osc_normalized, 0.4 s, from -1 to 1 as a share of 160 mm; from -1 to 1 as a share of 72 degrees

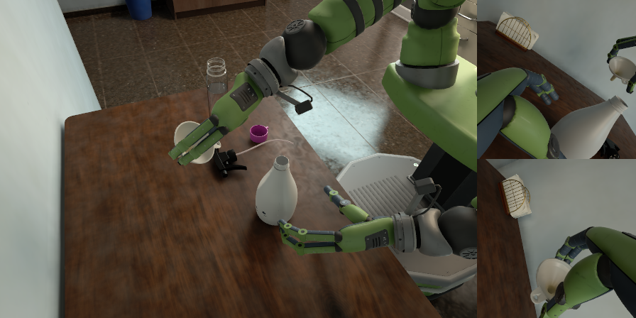R 855 30 949, 60 -31 -74, 69 67 28, 81, tips 15 -9 144, 23 87 144, 6 87 144. L 676 164 837, 32 -87 -38, -94 -34 0, 116, tips 15 25 142, 23 -106 143, 6 -106 144. Camera 924 433 1345, -24 -63 -73, -93 36 0

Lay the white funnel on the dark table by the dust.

[0.314, -0.141, -0.477, -0.138, -0.080, 0.027, -0.12, 0.000, 0.000, 0.000, 0.000, 0.000, 0.000, 0.000, 0.000, 0.000, 0.000, 0.000, 0.000, 0.000, 0.000, 0.000, -0.96, 0.000, 0.000, 0.000, 0.000, 0.000, 0.000, 0.000, 0.000, 0.000]
